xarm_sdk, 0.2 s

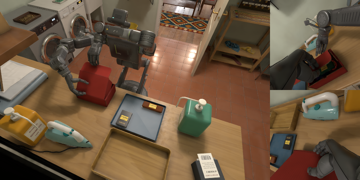R 621 -44 134, -42 75 -51, 81 4 -59, 53, tips 15 13 125, 21 80 125, 4 81 125, -12 81 121, -27 83 109. L 459 -58 222, 16 1 -99, -99 -4 -16, 8, tips 15 -35 124, 21 -58 125, 4 -59 125, -12 -59 122, -27 -61 109. Base. Camera 1096 470 897, -60 -21 -77, -36 93 3
right.set_servo_cartesian([620.9, -44.0, 134.3, -131.1, -38.5, 57.5])
right.set_gripper_position(466)
right.move_thumb(14.6, 12.8, 124.6)
right.move_index(21.0, 80.4, 125.4)
right.move_middle(4.1, 80.6, 125.1)
right.move_ring(-12.4, 80.9, 121.4)
right.move_little(-27.0, 82.8, 109.0)
left.set_servo_cartesian([459.5, -57.5, 222.2, -170.7, 0.1, -87.6])
left.set_gripper_position(74)
left.move_thumb(15.0, -35.2, 124.0)
left.move_index(20.8, -58.0, 125.3)
left.move_middle(4.3, -59.0, 125.4)
left.move_ring(-12.2, -59.2, 121.6)
left.move_little(-27.3, -60.7, 109.0)
base.move(0.0, 0.0, 0.0)

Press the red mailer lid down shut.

right.set_servo_cartesian([621.1, -43.2, 134.0, -131.1, -38.5, 57.5])
right.move_thumb(15.1, 12.3, 123.8)
right.move_index(21.1, 80.5, 125.4)
right.move_ring(-12.3, 81.1, 121.4)
right.move_little(-27.2, 82.8, 108.8)
left.set_servo_cartesian([460.5, -58.2, 216.3, -166.8, 0.2, -87.6])
left.move_thumb(14.7, -34.2, 124.4)
left.move_index(20.7, -58.2, 125.3)
left.move_middle(4.5, -58.9, 125.4)
left.move_little(-27.2, -60.7, 108.9)
